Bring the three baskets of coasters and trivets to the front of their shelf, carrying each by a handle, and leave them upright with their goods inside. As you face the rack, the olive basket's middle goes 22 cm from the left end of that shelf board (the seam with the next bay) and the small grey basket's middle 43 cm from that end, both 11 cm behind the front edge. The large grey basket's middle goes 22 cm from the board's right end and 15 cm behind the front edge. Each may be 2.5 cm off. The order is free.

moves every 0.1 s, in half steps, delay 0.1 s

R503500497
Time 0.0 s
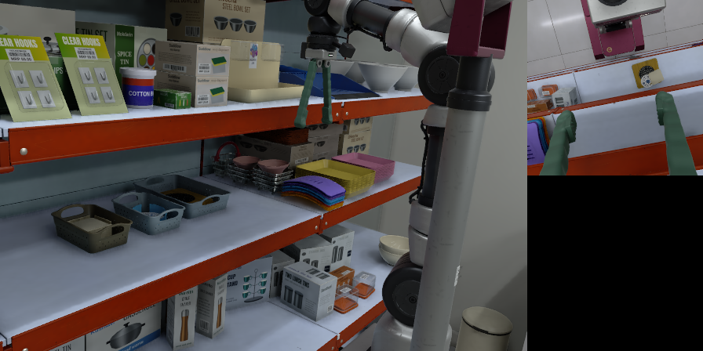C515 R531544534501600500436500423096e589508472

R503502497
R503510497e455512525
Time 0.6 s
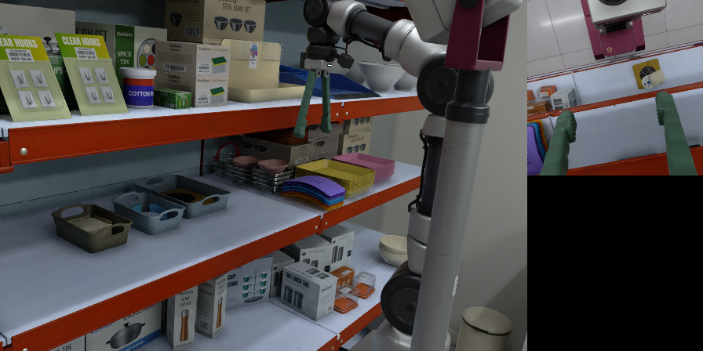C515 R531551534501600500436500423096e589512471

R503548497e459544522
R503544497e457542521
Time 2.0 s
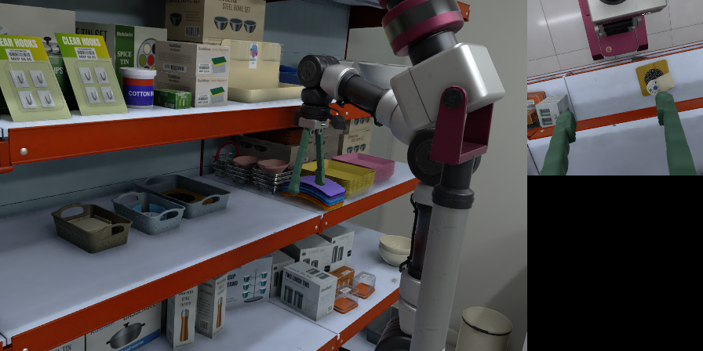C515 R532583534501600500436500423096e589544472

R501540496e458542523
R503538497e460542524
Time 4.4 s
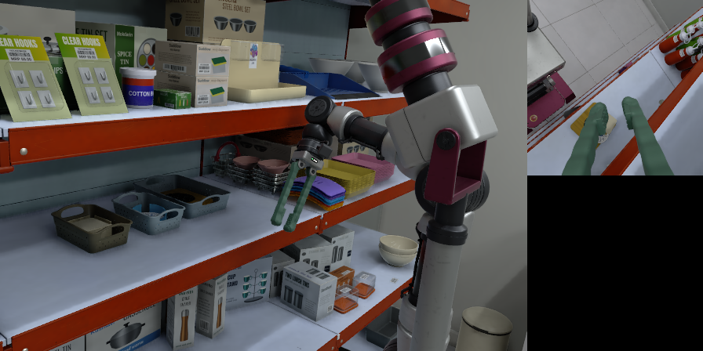C515 R516595504468582452419450470018e595558469

R474500446471522511500
R474498446471522511500
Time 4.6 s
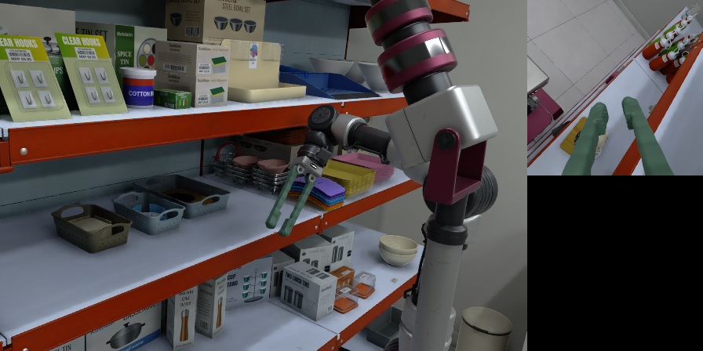C515 R513595498460574446419444483018e598559467

R472498448470522513500
R468498451470524513500
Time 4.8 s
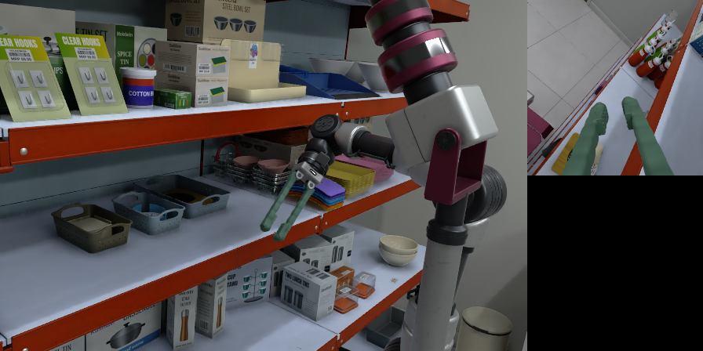C515 R510595492453566442420440496018e601559465

R467498455471522511500
R462500457471522509500
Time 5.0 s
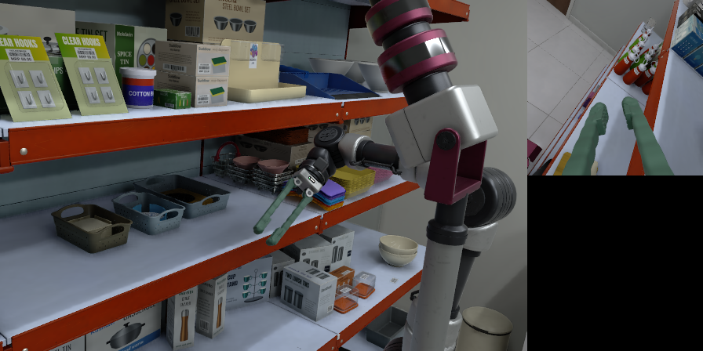C515 R506595487445557439423436509018e604560463

R454500463470522508500
R443498469470524507500
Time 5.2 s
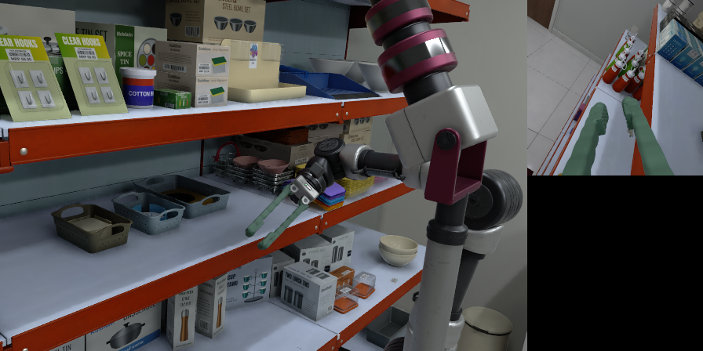C515 R501595483438549438427436522018e607560462

R431498486471522503500
R413498506475518498500
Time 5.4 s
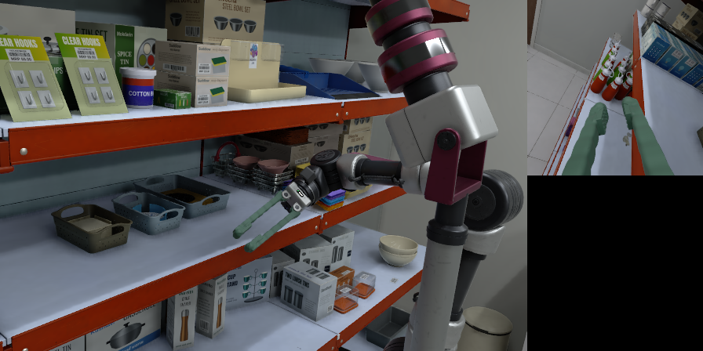C515 R494595480432541439430438536018e607560461

R400500526479514495500
R398500538484510492500
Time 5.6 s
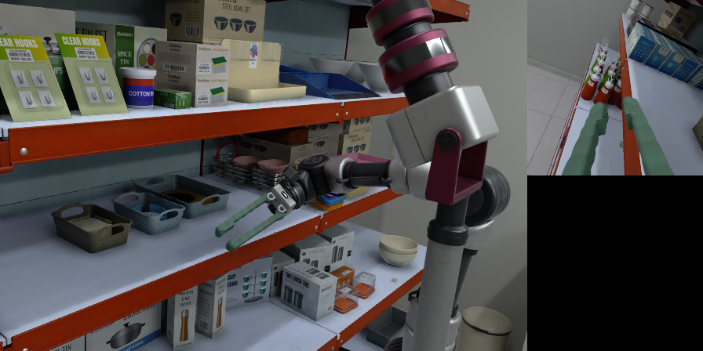C515 R484595482429536439432442545018e602559464

R403498542486508491500
R404498543486508491500
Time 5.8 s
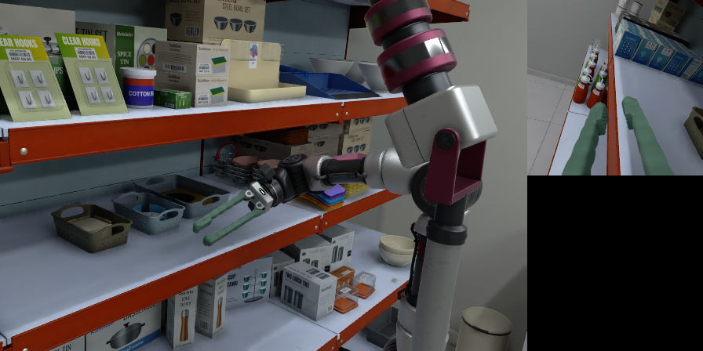C515 R473595487429536439431448550018e592558469

R399498545487508489500
R399500545487508489500
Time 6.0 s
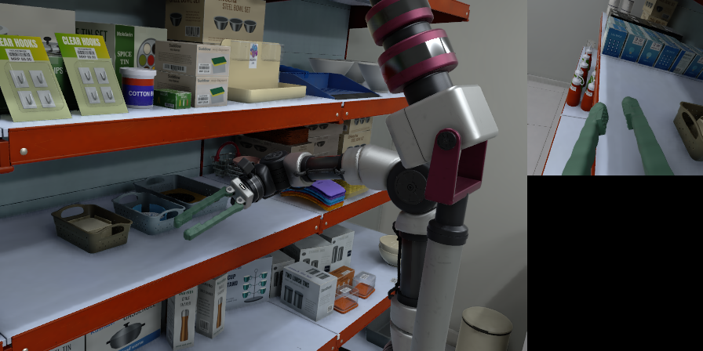C515 R462595492429536439430454555018e582558474

R402498544486508491500
R404498543486508491500
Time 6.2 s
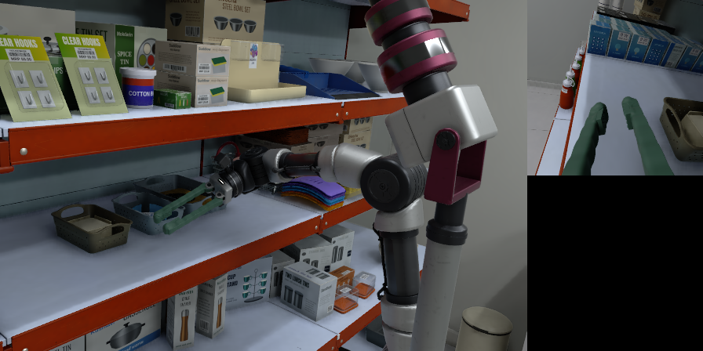C515 R451595497429536439429460558018e571560480

R404498543488508492500
R410498540488508492500
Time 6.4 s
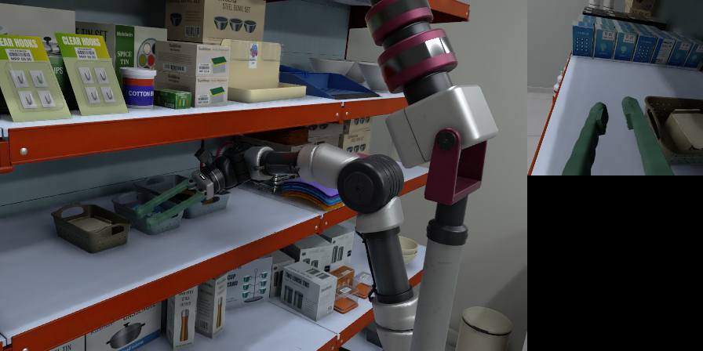C515 R440595502429536439429466562018e561563485

R429498532489506494500
R455498520492504497500
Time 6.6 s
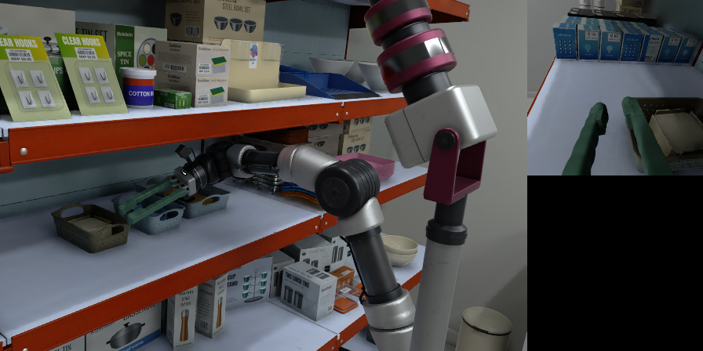C515 R430595506429536439429471565018e551567490

R475498510496504499500
hold
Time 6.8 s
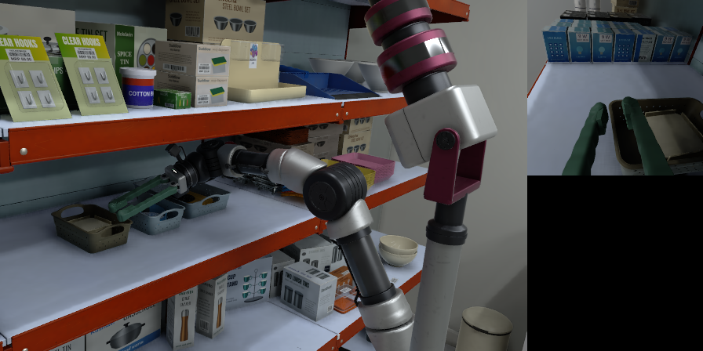C515 R426595508429536439430474566018e545570493

R503496499499502502500
hold
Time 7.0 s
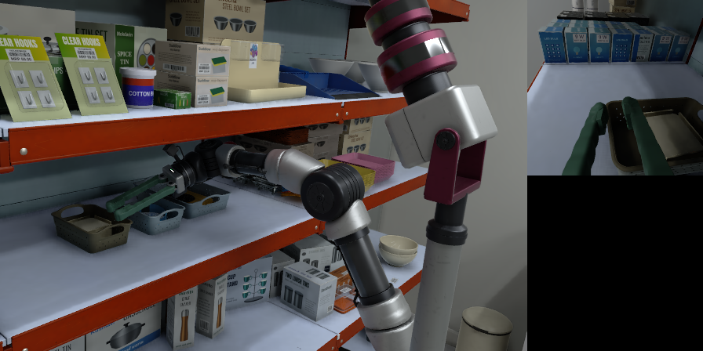C515 R425595509429536439430474567018e544571494

hold
hold
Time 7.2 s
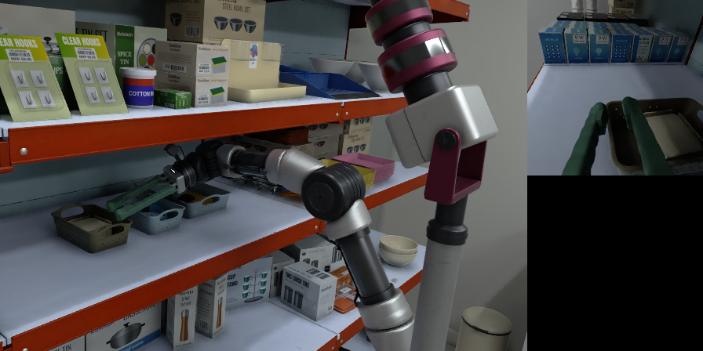C515 R425595509429535439430474567018e544570494

hold
R506498496
R506496496
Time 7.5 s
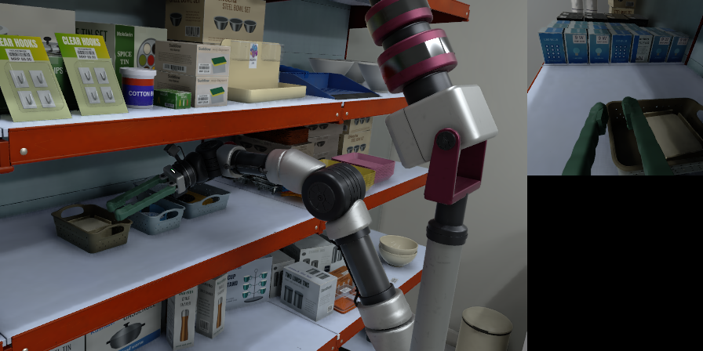C515 R425595509429535439430474567018e545570494

R504496495
hold
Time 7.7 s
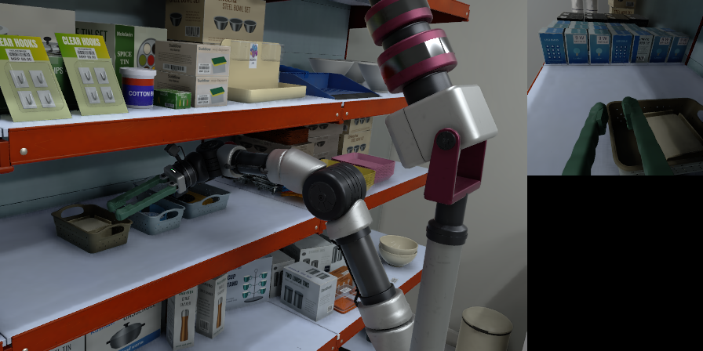C515 R425595509429535439430474567018e545570494

hold
R508512496503498497500
R510526495507496492500
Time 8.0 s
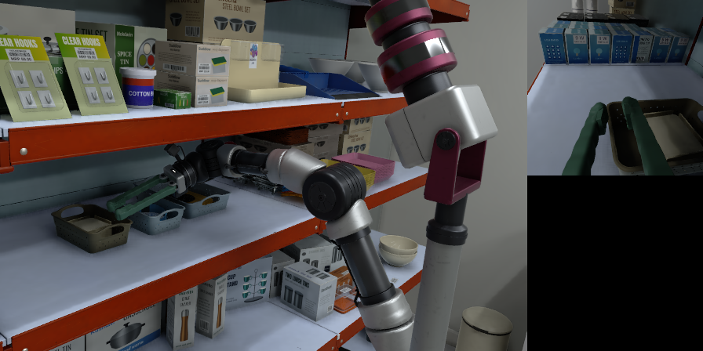C515 R425595509429535439430474567018e545570494

R505538493510496491500
R498542493512496491500
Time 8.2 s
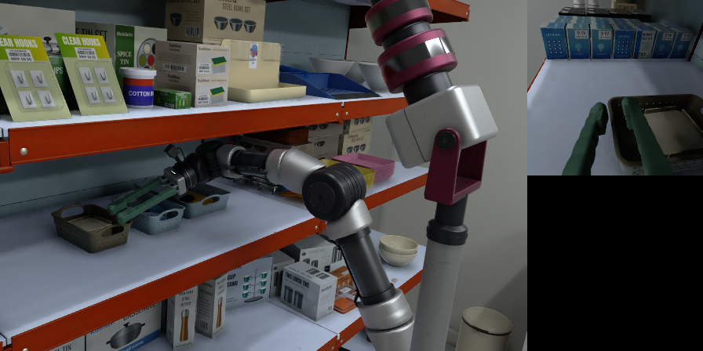C515 R426598508430538439429474565018e544570494

R496538492510496491500
R498530495509496493500
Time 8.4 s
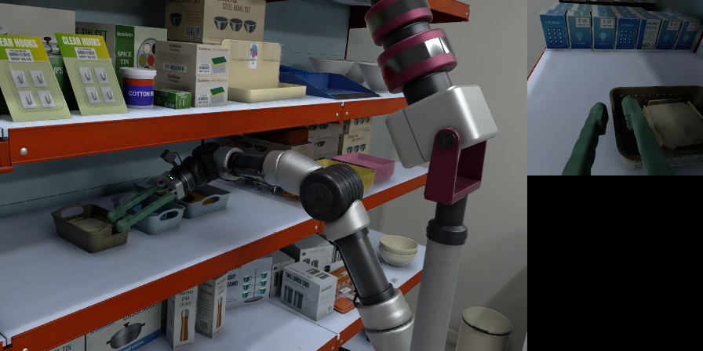C515 R426602508433543440427474563018e543571493

R499520496506498496500
R501510496
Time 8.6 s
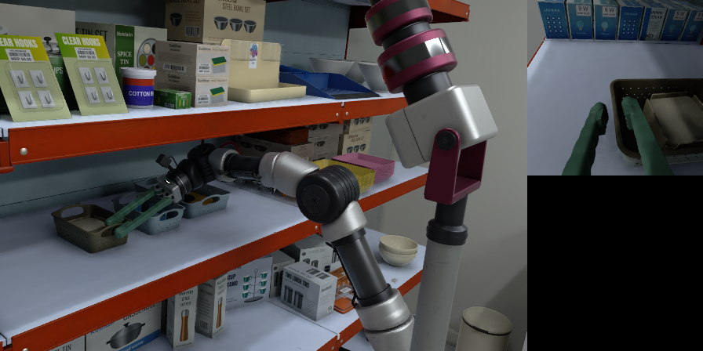C515 R425606508435547440425474561018e541572494

R501504496503500499500
hold
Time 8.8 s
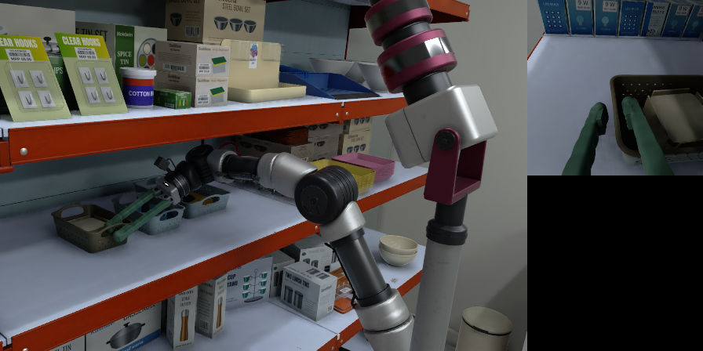C515 R425607507435548441425474561018e541572494

hold
R505498498500500500482
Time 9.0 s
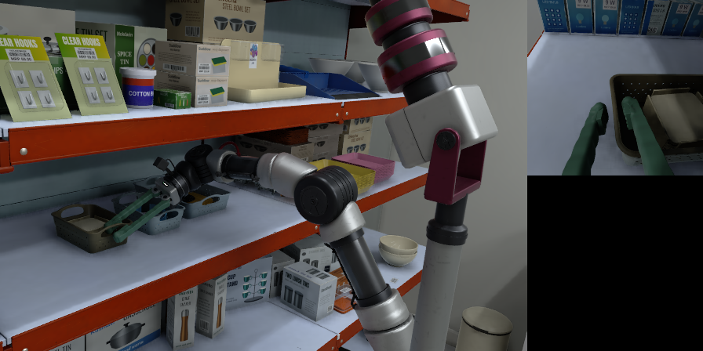C515 R425608507436549441425474560018e541572494

hold
hold
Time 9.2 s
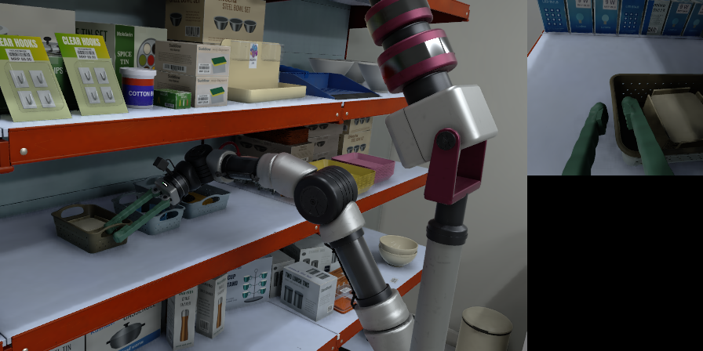C515 R425608507436549441425474560016e541572494

hold
hold
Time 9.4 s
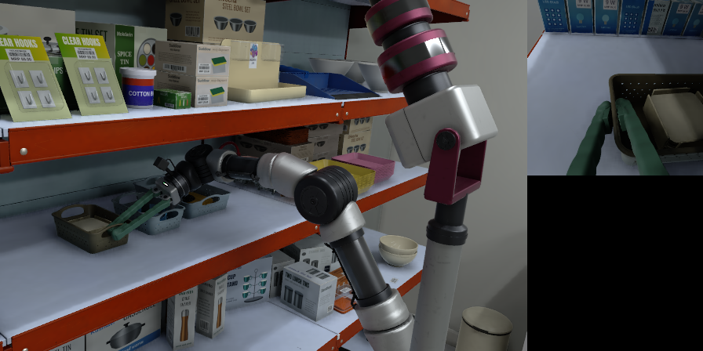C515 R425608507436549441425474560001e541572493

R503492497
R503484497
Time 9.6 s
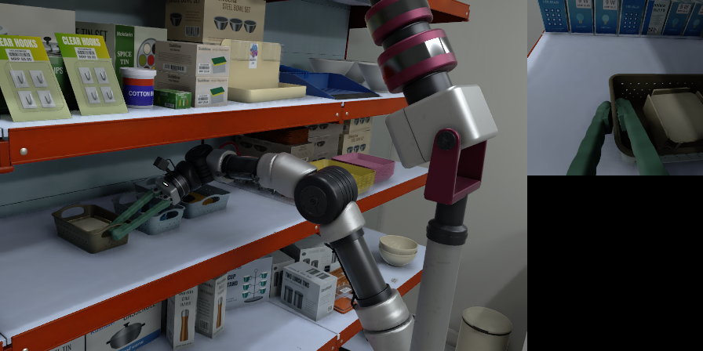C515 R425608507436549441425474560001e541572494

R503476497501500503500
R503472499504500506500
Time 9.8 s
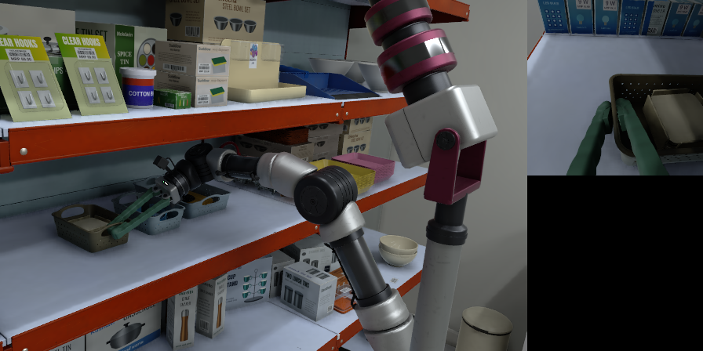C515 R425606507436549441424475560001e541572494

R503480499
R503490497
